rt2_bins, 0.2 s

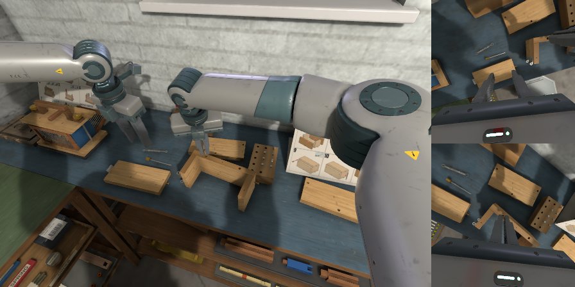R 657 130 146, 23 2 -97, 38 -92 7, 6. L 603 318 195, 12 -2 -99, -18 -98 0, 50. Base. Camera 226 -61 636, 67 24 -70, 30 -95 -4

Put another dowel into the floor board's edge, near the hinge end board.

0 129 128 124 128 128 128 255 128 128 128 128 128 128 156 128 128 128
